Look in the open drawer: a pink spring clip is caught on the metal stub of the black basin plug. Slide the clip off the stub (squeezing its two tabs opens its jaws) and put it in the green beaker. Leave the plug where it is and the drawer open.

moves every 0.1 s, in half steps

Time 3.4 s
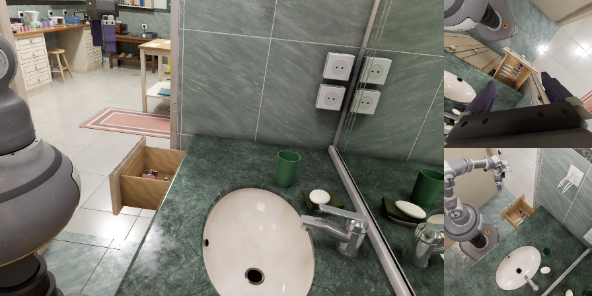C526 R414532475500600500437500578094e397435401

R500500500500500500460
R508510505500504500460
R519528512500508500460
R534552521500516500500
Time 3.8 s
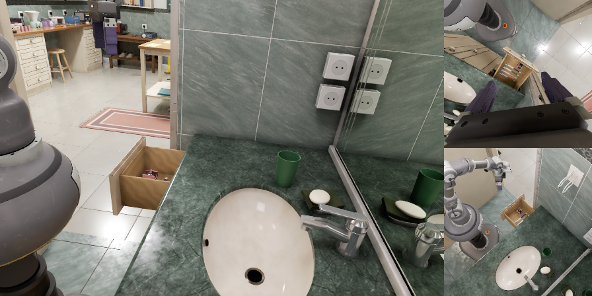C526 R415535476500600500439500579091e398435403

R547574531500522500500
R555590536500528500460
R557602538500532500500
R557610538502534498500
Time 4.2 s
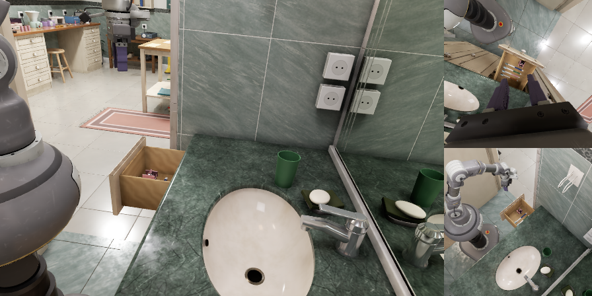C526 R424550482499600499452500588040e405440414

R555614538502536498500
R551618533502536498500
R547620531502536498500
R542622526502534498500
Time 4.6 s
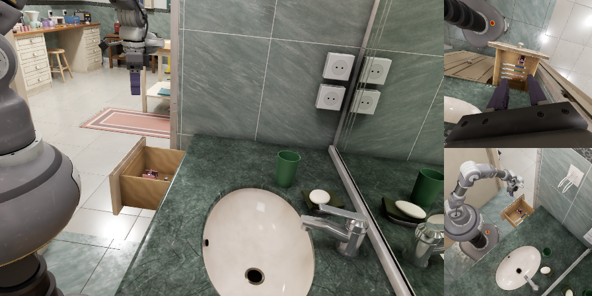C526 R433570487500600499472500596040e413449429

R536622524502534498500
R532624521502534498500
R528626519502536498500
R524628516500536500500
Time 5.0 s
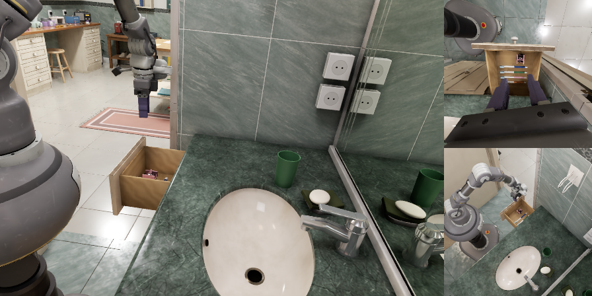C526 R438590491500600500491500600040e419462442

R521630512500536500500
R515632510500530500500
R511632507502524498500
R507628507502514498500
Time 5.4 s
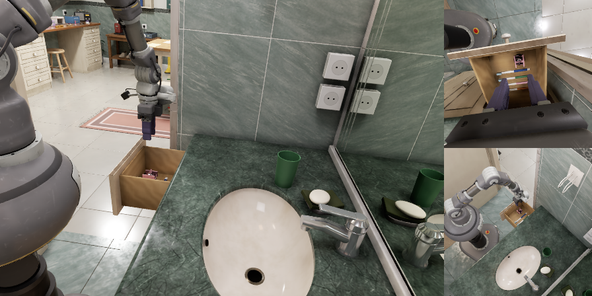C526 R441612492499600499508501600040e423478454

R506622505502508498500
R504604502
R502582500
R500554500
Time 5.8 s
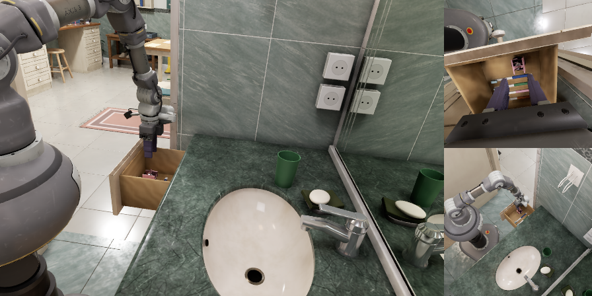C526 R441630493500600499510501599040e426493460

R500530500
R500514500
hold
hold
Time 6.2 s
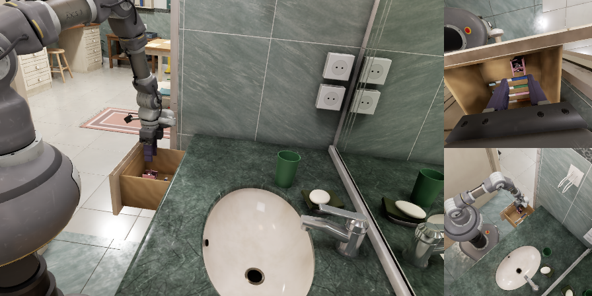C526 R441632493500600500510500599040e426497461

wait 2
R496514502
R494528503
R492548503
R494558501
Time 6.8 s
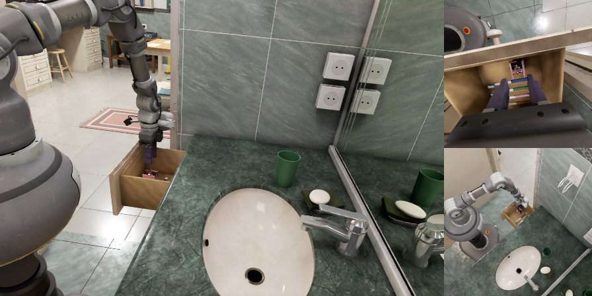C526 R441636493500600500510500599040e426500462

R496560500
R498554500
R500544500
R500532498
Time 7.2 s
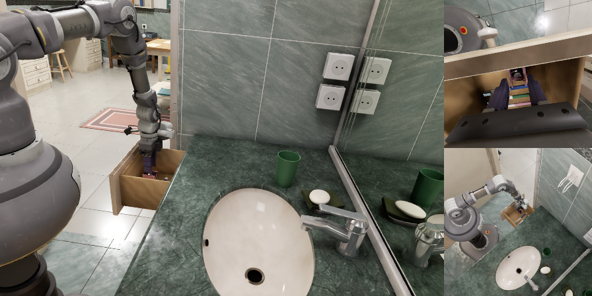C526 R440646493500600499510501599040e426509464

R500520500
R500512500
hold
hold
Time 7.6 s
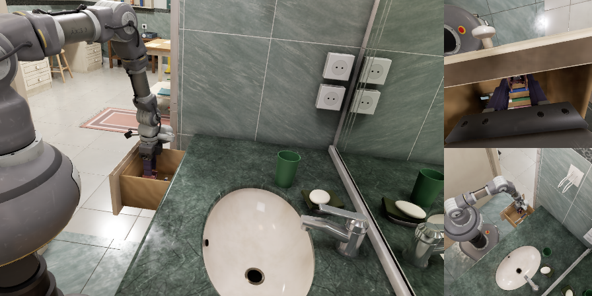C526 R440649494500600500510500599040e427512465

hold
R500498498500500500479
hold
hold
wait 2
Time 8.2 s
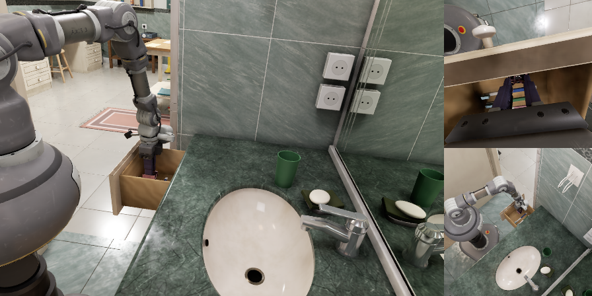C526 R440648493500600500510500599022e427511465

R498502500
hold
hold
R502498500
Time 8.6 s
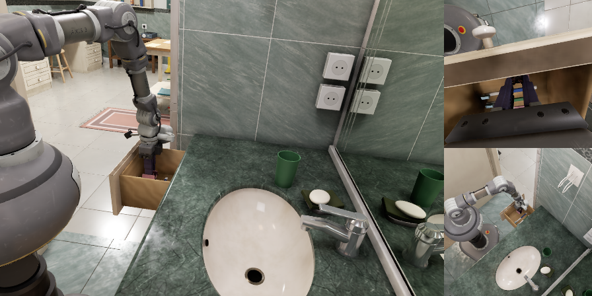C526 R440648493500600500510500599022e426511465

R508496499
R516494498
R522494496500502498500
R528496497
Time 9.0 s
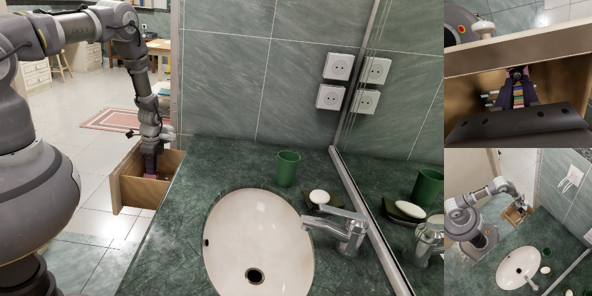C526 R442648493500600500510500599022e428511464

R532496497
R532496497
R530494497
R524488496
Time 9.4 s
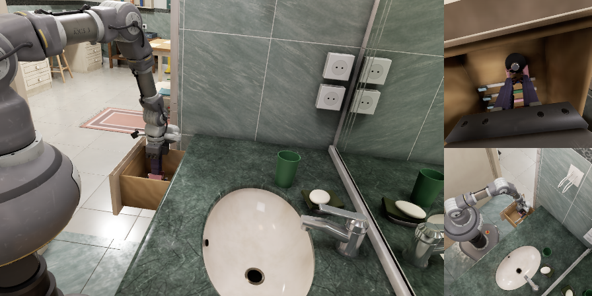C526 R447647493501600500511500599022e431511463

R520478498
R514466497
R510460499
R504470498
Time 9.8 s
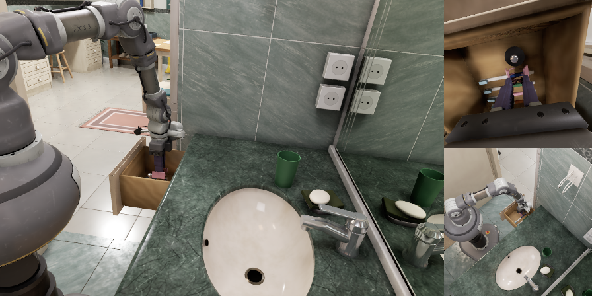C526 R450643492501600500511500599022e432507461

R502482500
hold
R500498500
hold
hold
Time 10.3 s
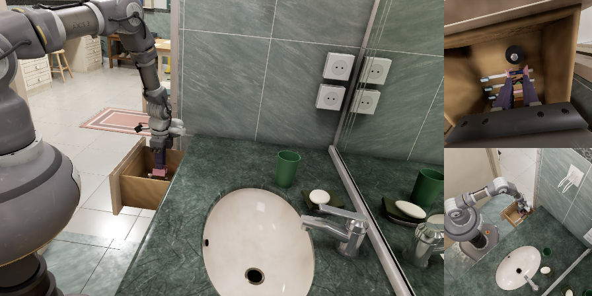C526 R451641492501600500511500599022e432506461

R500474500
R500446500e506450482
R502410498e500422476
R502388496e493404469
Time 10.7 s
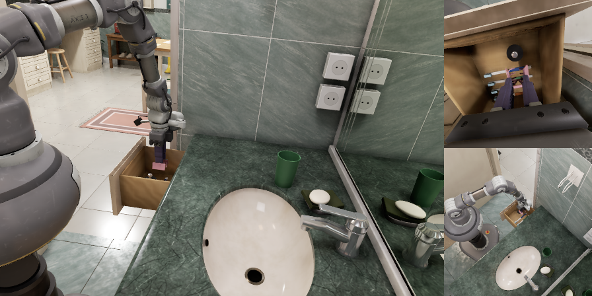C526 R451631492501600500511500599022e432499459

R509370495500498496500
R515362495501494488500
R527360489502490478500
R540364484503488468500
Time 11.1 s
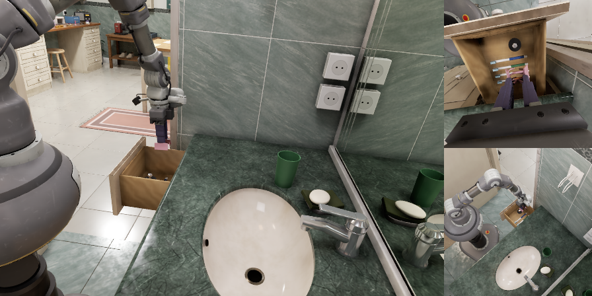C526 R454609491509600502507497600022e427480453

R559370474504488462500
R576380467504488460500
R595396457504488460500
R609412451504486460500
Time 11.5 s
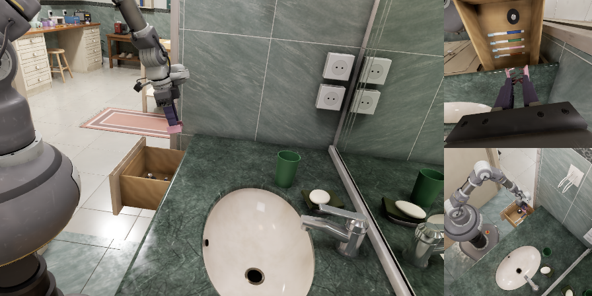C526 R466590485530595506499494600022e415466448

R620428444504486460500
R627442440504486458500
R631454439504486458500
R633464439504486458500
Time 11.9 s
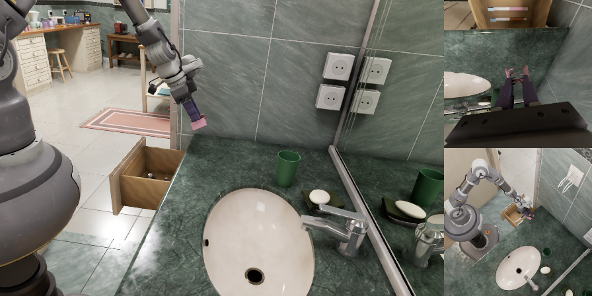C526 R487580475550586512489493599022e411462446

R635470439504486458500
R635476437506488458500
R635482435506488458500e519568548
R635486435506486458500e533582550
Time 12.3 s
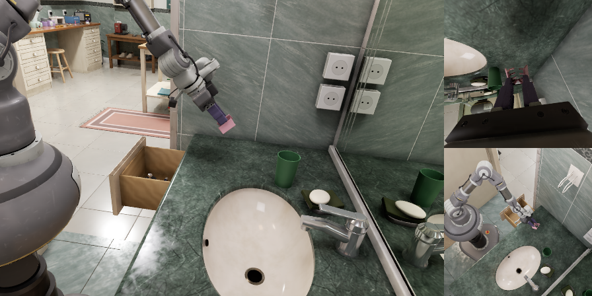C526 R509577465566572518481493598022e413469451

R635490435504486458500
R635494437504486458500
R633498437506486458500
R631502437506486458500e585616518
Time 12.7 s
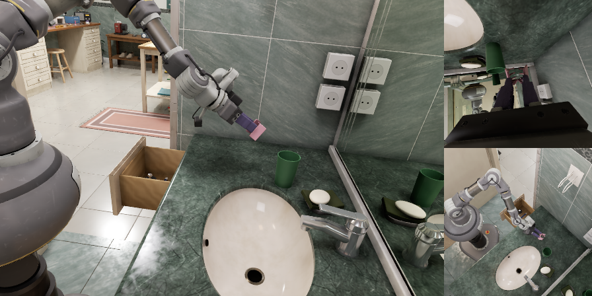C526 R531576454579555526471496596022e423484457

R627506436506488462500e590616505
R616510441503488468500e587608493
R595512451502492478500
R572512461501496486500
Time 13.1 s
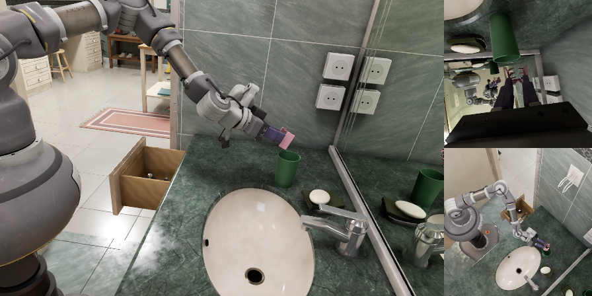C526 R550578445585541532465499594022e437501456

R545508476
R523506486
hold
hold
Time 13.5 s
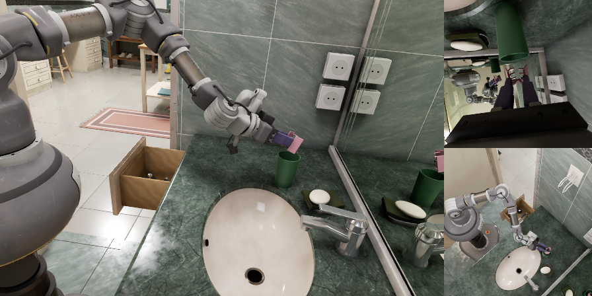C526 R554579443586540532465500594022e443505454

hold
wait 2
R504512502
R506524503
R508538503500500498500
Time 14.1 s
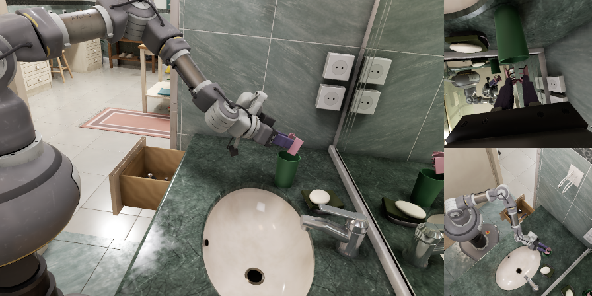C526 R554581443586540532465500594022e443506454

R504542500
R502538500
R500532500
R498520500
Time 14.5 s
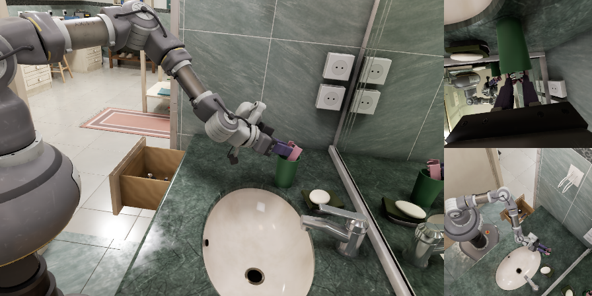C526 R555587443586539532465500594022e445512454

R498512500
hold
hold
hold
R500498500500500500518
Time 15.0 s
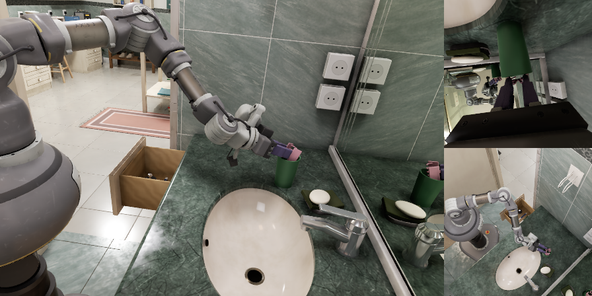C526 R555589443586539532465500594022e445513454

R498496498
R494480497e492484503
R484462494498500504500e485464505
R471444489495500514500e482424496
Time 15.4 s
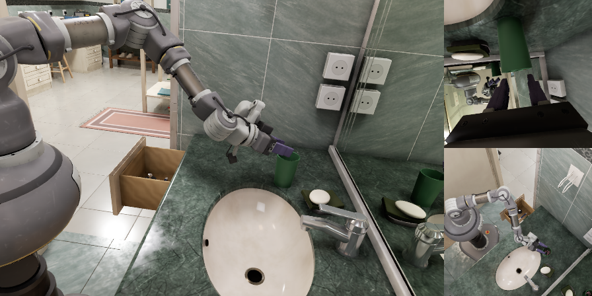C526 R553585443586540532465500594040e444511454

R456436482489500527500e480384482
R442434476486500539500e477352464
R430436473484500545500
R425440470481500546500
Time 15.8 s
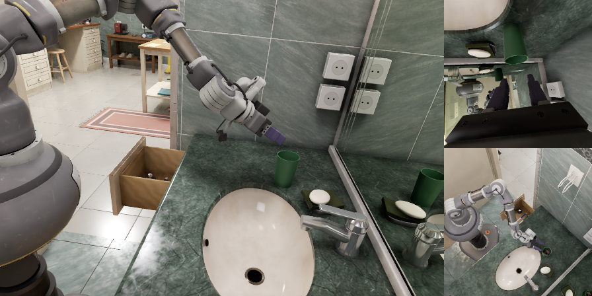C526 R544575439576559528465500594040e440490450

R425446470484500545500
R432454473486498537500e478374415
R444462476489500529500e481404426
R465476487492500519500e489442453
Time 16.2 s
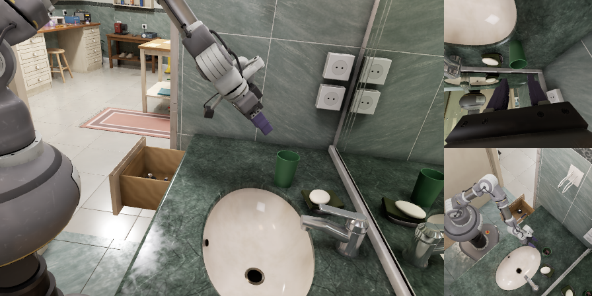C526 R533567435563574523465500594040e436468438

R483488492e495470471
hold
hold
hold
